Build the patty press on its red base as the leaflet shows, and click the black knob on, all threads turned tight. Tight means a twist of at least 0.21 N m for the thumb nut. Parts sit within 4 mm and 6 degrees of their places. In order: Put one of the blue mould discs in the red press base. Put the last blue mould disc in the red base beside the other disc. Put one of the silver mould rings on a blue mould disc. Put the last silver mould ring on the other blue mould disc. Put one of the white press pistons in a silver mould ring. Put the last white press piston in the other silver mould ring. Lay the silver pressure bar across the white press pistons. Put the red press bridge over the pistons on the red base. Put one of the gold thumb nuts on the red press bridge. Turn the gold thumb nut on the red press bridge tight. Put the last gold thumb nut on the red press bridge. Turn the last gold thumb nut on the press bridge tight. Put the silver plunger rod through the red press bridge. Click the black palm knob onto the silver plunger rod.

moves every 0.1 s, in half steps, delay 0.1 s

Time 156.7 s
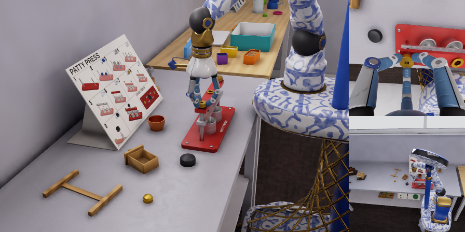C527 R514627533498600500571501571023t500481646i516510646m482510646e580523560

Rt500507497i489497495m511493495
R503500499500498500500t500504499i493498497m507496497
R503500499500488500500t500501499i497499499m503499499
R502500501500474500500t500499500i499500500m499500500
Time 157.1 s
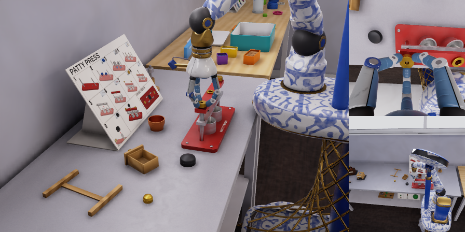C527 R514627533498600500571501570024t500481646i517510646m482510646e580523560

R502500501500456500500i501500500m499501500
R500500500500438500500t500499500i501501500m499501500
R501500498500414500500t500498500i502501500m498502500
R500500500502394501500t500497500i503502500m497502500
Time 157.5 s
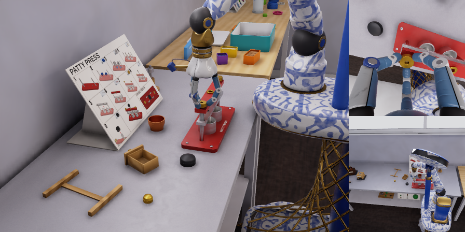C527 R514627533498600500547501588027t500479647i518511647m480511646e579522561

R500498500502384501500
R500498500501382498500t500497500i503501500m499501500
R499500502501384498500
R499500502500382500500i502500500
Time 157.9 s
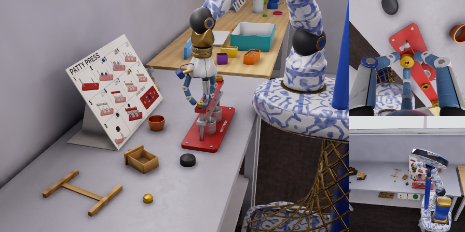C527 R515627533498600500469499595034t500475647i521513647m477513646e577522565

R502500501500382500500t500499500
R502498501500382500500
R500500500500382500500
R500500500502382501500
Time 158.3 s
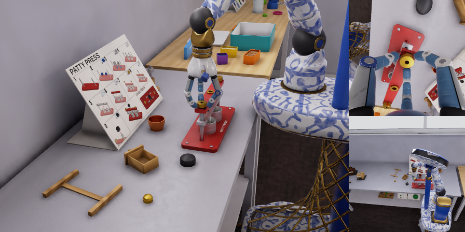C527 R515627533498600500408498538036t500474647i523513647m477513646e576522568

R500500500502382501500
R500498500501384498500
R500500500501384498500
R500500500500382500500
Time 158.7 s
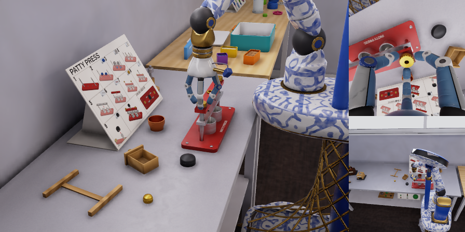C527 R515627533498600500411498455036t500474647i523513647m477513646e574522572

R500500500500382500500
R500498500502382501500
R500500500502382501500
R500500500500382500500
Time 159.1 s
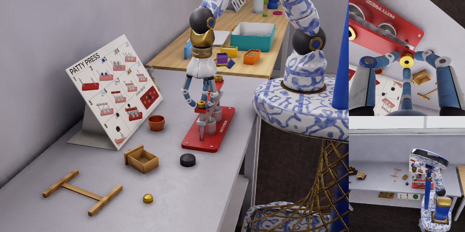C527 R514627533498600500476500403036t500474647i523513647m477513646e571523576

R500500500500382500500
R500498500502384501500
R502498501502382501500
R502500501500382500500e489506517
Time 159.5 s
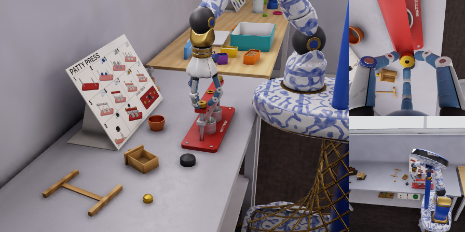C527 R514627533498600500558501418036t500474647i523513647m477513646e568524580

R500500500501382498500
R500500500502388501500
R500500500500406500500
R500500500500430500500
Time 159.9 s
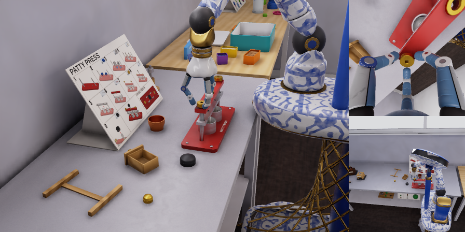C527 R515627533498600500598502480036t500474647i523513647m477513646e566526584

R500498500500460500500
hold
hold
hold
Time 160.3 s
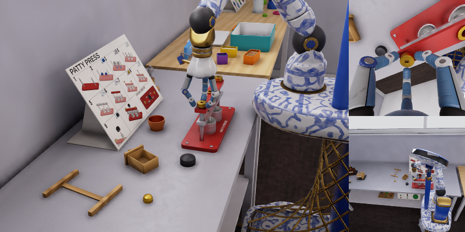C527 R515627533498600500597502523036t500474647i523513647m477513646e564527587

R500500500500504500500t500503500i497499500m501499501
R500500500500510500500t500508500i492496500m506497501
R500500500500516500500t500504500i498499500m503499500
R500500500500524500500t500506498i492495497m508496497
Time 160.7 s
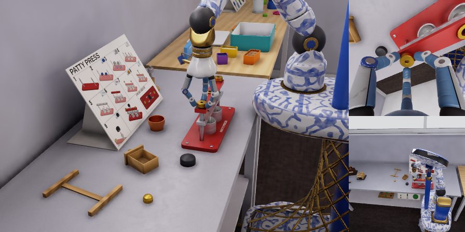C527 R515627533498600500598502520031t500477647i520512647m479512647e564527586

R500500500500542500500t500510495i487492493m513493493
R500500500500564500500t500514493i480489489m517490490
R500498500500586500500t500511495i484493492m512492493
R500498500500600500500t500511495i482492491m514491492
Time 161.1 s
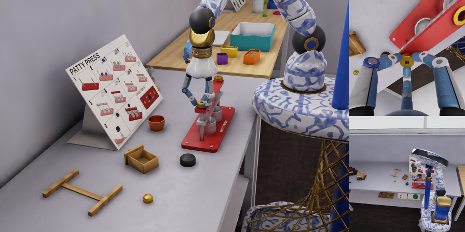C527 R514627533498600500599502489023t500481645i518509646m484510645e565526584

R500498500499608502500t500513494i480492489m516489491
R500498500499610502500t500514493i479491488m517489490
R500498500498610499500
R500498500498610499500
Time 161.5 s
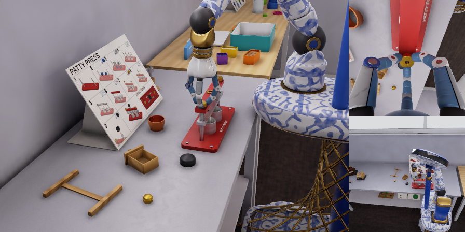C527 R515627533498600500565502424023t500481645i517509646m484510645e569524580

R500498500500610500500
R500498500500610500500
R500498500500610500500
R500498500500608500500
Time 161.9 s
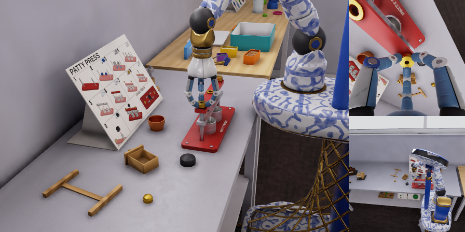C527 R515627533498600500500500400023t500481645i517509646m483510645e571523576

R497498501500608500500
R497498501497610501500
R499498502499610502500i479492489m517489490
R499498502500610500500
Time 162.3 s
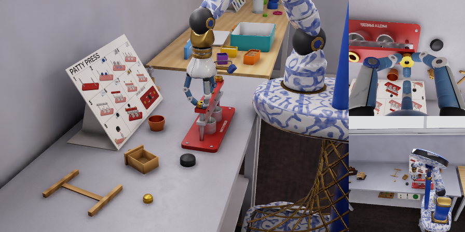C527 R515627533498600500422499438023t500481645i517509646m484510645e573523572

R497500501498610499500
R499500502499610502500
R499498502500610500500
R499498502500608500500
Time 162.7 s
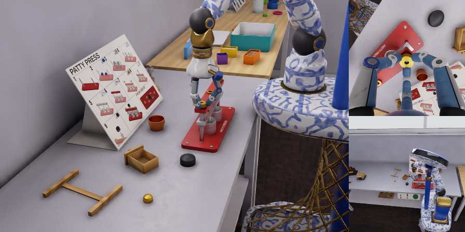C527 R515627533498600500401498513023t500480645i517509646m483509645e575522569

R499500502500602500500
R499500502499590502500
R499498502499574502500t500512495i481496491m514490492
R499498502500560500500t500513494i479496490m516488491
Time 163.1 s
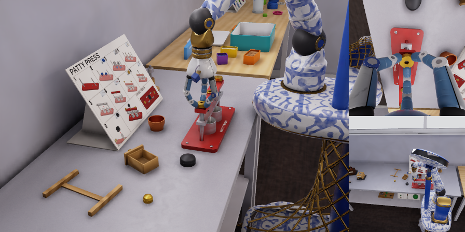C527 R515627533498600500435499576023t500481645i518508645m484510645e577522566

R499500502500554500500t500514494i477496489m516486490
R499500502500554500500
R499498502499554502500i476498489m515484490
R499498502500550500500
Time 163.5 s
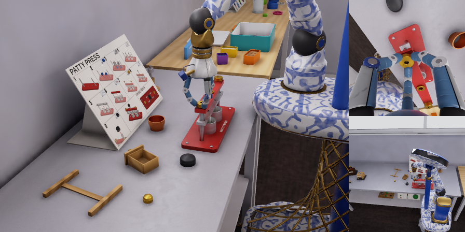C527 R515627533498600500471499596023t500481645i518507645m485513645e578522564

R500500500500538500500t500515493i478496489m512482490
R498500499500526500500
R498500499500520500500m511480490
R500500500500492500500
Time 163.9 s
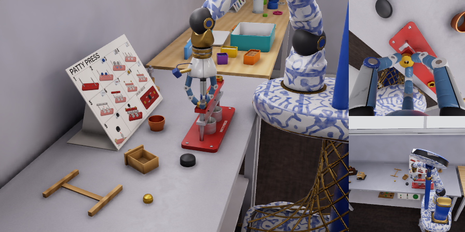C527 R515627533498600500498500600022t500480646i516509645m487513645e578522563

Rm510479490
hold
hold
Ri480495490m510479490
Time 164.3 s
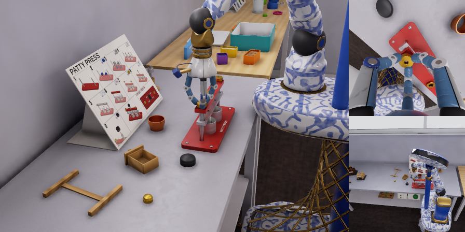C527 R515627533498600500494500600022t500480646i515510645m486512645e578522563

R500498500t500508497i490497496m507491496
R500496500t500501500i499500500m501500500
R500486500t500499500i501500500m499500500
R500472500t500499500i501501500m498500500
R500462511500496500500t500498499i501501499m498500499
R498462527500486500500t500495500i505503500m495502500
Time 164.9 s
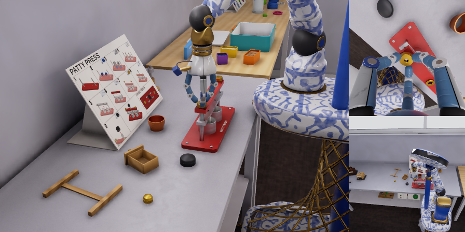C527 R515624533498600500495500600025t500478646i517510646m485513645e579522564

R495472556500470500500t500489500i511506501m489504501
R494486590500456500500t500490500i511506501m488504501
R491498617501444498500t500493500m491502501
R491504628501436498500i504502500
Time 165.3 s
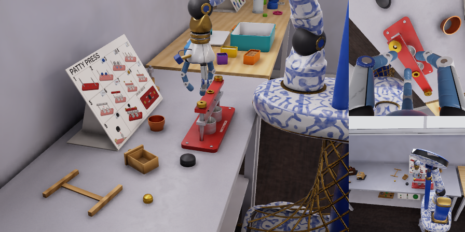C527 R514618544498600500475500597044t500468646i526515646m475516646e583519571

R489508629501430498500
R486508630500426500500m499500500
R480508630500422500500
R476508628502420501500
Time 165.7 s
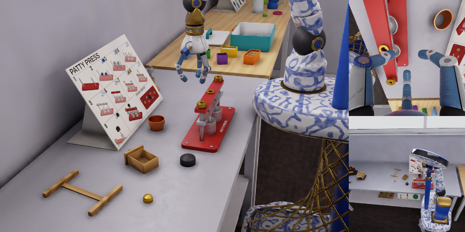C527 R511620572499600499432500573052t500466646i529517646m471517646e582518579

R467510625502420501500m499500500
R459510623500418500500
R450510622500418500500
R445508620502420501500
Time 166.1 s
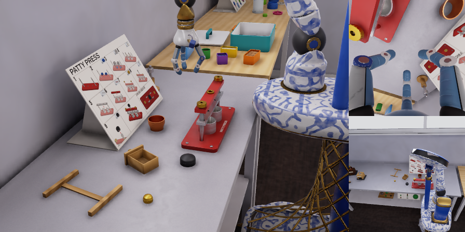C527 R505622598500600499403500523052t500466646i529517646m470517646e575520588

R439508613502422501500
R432510610499422502500
R425510610499424502500
R423510609501428503500
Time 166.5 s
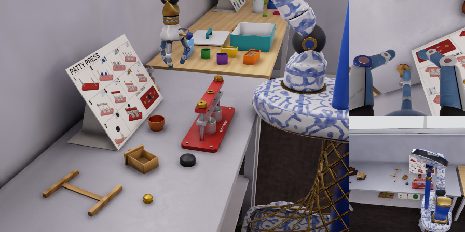C527 R494623620501600500404501474052t500466646i529517646m470517646e563529600

R424512603500434504500
R428514594500442504500
R444518574501456503500
R464524546501470503500
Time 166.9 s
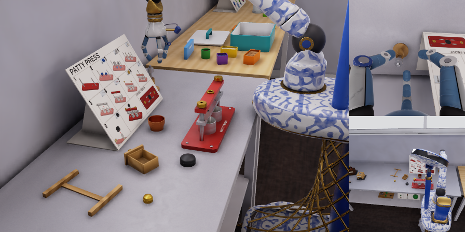C527 R479625643501600499428500430052t500466646i529517646m470517646e550547615

R481522520501482503500
hold
R497502501
hold
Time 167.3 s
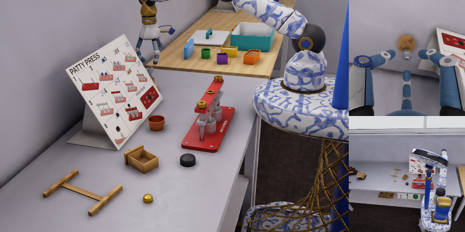C527 R472630652501600499443500418052t500466646i529517646m470517646e545557620

hold
R494520500t500505500i496497500m505498500
R487540501t500511500i491494500m510495500
R488550502t500511500i490494500m510494500
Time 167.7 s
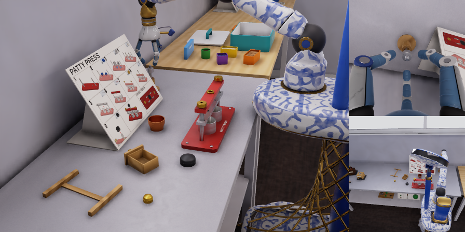C527 R471632652501600500443500418047t500469646i528516646m472516647e545557620

R494546500t500512500i490494500m510494500
R498528499t500512500i489494500m510494500
R500512500t500502499i498499499m502499499
Rt500503498i494497497m506497497
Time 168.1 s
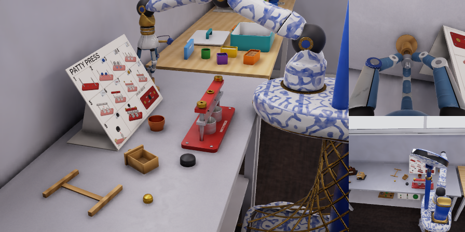C527 R470640652501600500443500418022t500482647i517510648m483510647e543562620

Rt500507496i489494494m511494494
Rt500509496i486492493m513493493
R500500500i487493493
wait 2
R500480500m512494494
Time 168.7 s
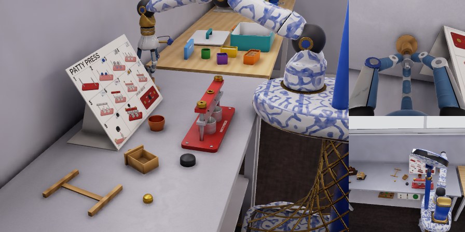C527 R470640652501600500443500418021t500482646i516509646m484509646e543562620

R500456500
R500430500
R502414496
R509416482500502500500
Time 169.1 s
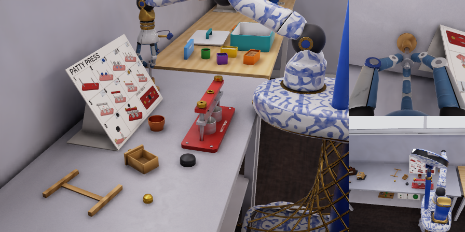C527 R470632652500600500443500418021t500482646i516509646m484509646e544560620

R522428461500504500500
R538440433500506500500
R552450409500506500500
R562460396501508498500
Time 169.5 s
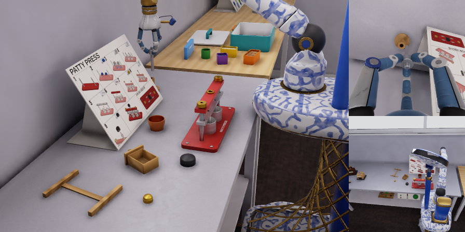C527 R474617644500600500441500419021t500482646i516509646m484509646e550547615

R564468390499508497500
R564472390499508497500
R564474390499508497500
R564474390499508497500
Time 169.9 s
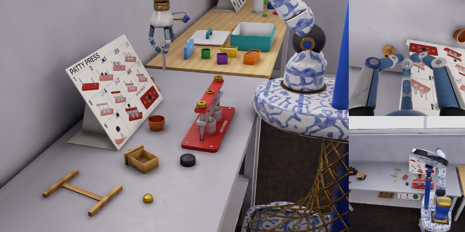C527 R487610622499600501437500423021t500482646i516509646m484509646e564529602

R564474390499510497500
R565472388499510497500
R565472388499510497500
R564474390499508497500
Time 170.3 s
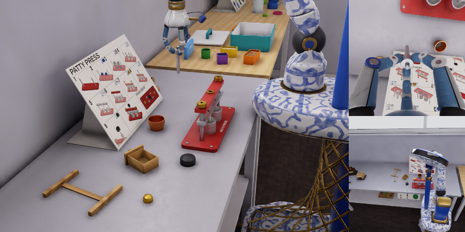C527 R500605599499600501432500427021t500482646i516509646m484509646e578519592

R563474392499508497500
R561474391499508497500
R561478393499508497500
R552490409498506499500
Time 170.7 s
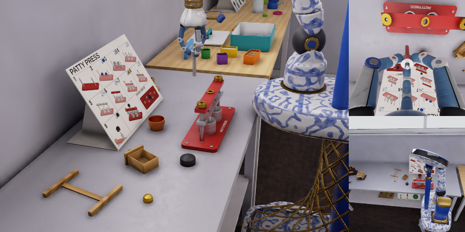C527 R514600576500600501427500431021t500482646i516509646m484509646e591515586

R541504430498504499500
R524516458
R509522482
R502518494
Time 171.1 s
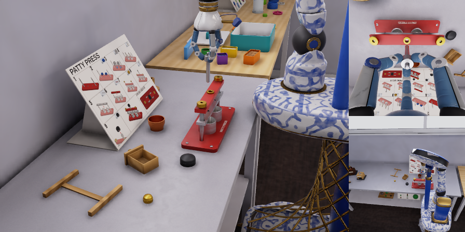C527 R522600561499600500425500434021t500482646i516509646m484509646e597513583

hold
Ri488492494
hold
R501500503
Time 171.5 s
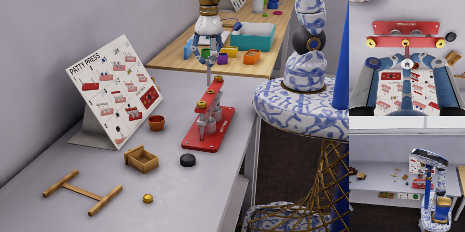C527 R523603560500600500425500434021t500482646i516509646m484509646e596514583

R505506504
R507514505
R507518503
R506520502
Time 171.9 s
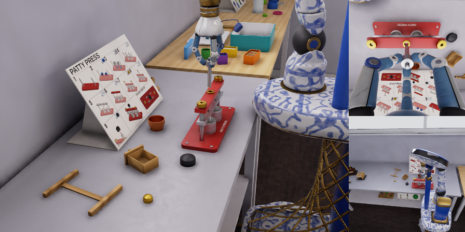C527 R524604561500600500425500434021t500482646i517509646m484509646e596514583

R504518502
R500518500
R500526500
R500534500
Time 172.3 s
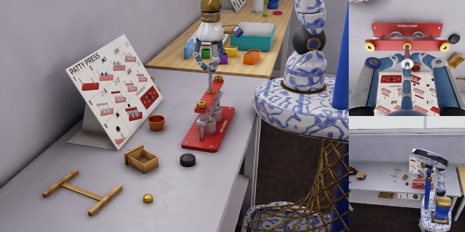C527 R524609561500600500425500434021t500482646i517509646m484509646e595514583

R502538501
R502540501
R502534501
R500522500
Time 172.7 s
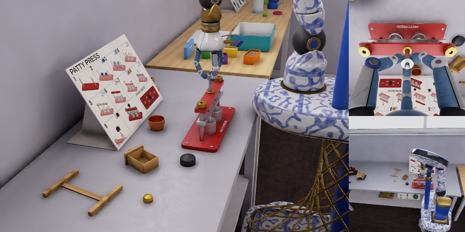C527 R524617561500600500425500434021t500482646i517509646m484509646e592515583

R500512500
R500502500500502500500
hold
R500498500500500500500
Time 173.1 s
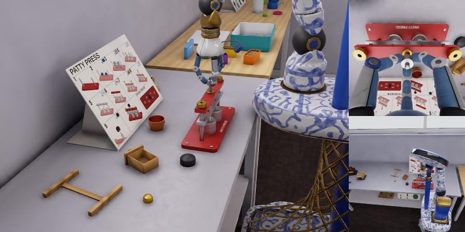C527 R524620561500600500425500434021t500482646i517509646m484509646e590515583

hold
R500500500t500505498i492496496m507496497
R500502500t500501500i499499500m501499500
R501504503t500499500i501500500m499500500
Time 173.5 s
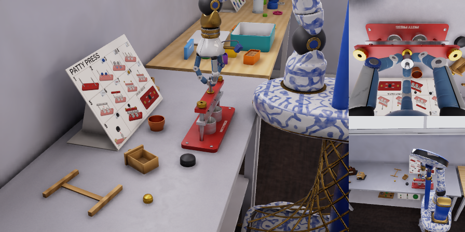C527 R524620561500600500425500434021t500482646i517509646m484509646e590515583

Rt500499500i501501500m499501500
R500492500t500498500i502501500m498501500
R500472500t500497500m498501500
R499454497t500492500i506504500m494504500
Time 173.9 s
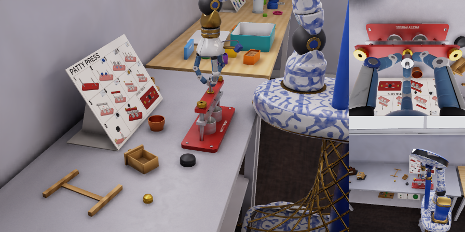C527 R524620561500600500425500434025t500480646i519510647m482510646e590515583

R498446495t500487500i510507500m489507500
R492452482500502500500t500483500i514509500m485509500
R485470457501504498500t500483500i516509500m484509500
R475490429501506498500t500488500
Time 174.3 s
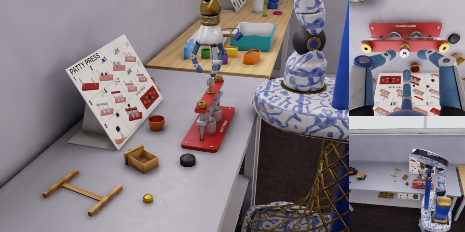C527 R523609558500600500424500435055t500464646i530517647m469518646e594514583

R463508405500508500500
R459520393500510500500
R459524388500512500500i501501500
R459528393499512502500
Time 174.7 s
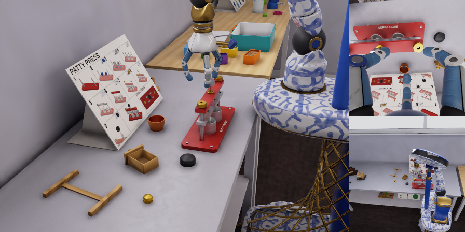C527 R516611538501600501420501440074t500455646i539522647m461522646e582518578

R464536403499510502500e442540446
R470546414499510502500
R472560424499510502500
R475572434497512501500
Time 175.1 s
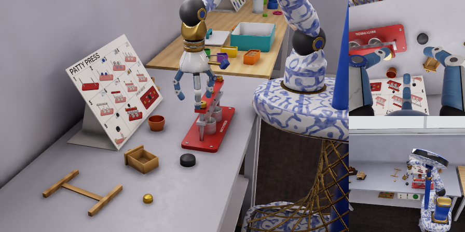C527 R509619518501600501416502446074t500455646i539522647m461522646e568527567

R479588446497510501500
R484598459498510504500
R489602474498510504500
R495592485499508502500
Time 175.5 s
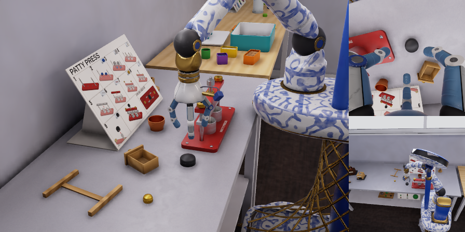C527 R505638507501600501412501453074t500455646i539522647m461522646e558538557

R498570495
R498544499499502502500
R499518502
hold
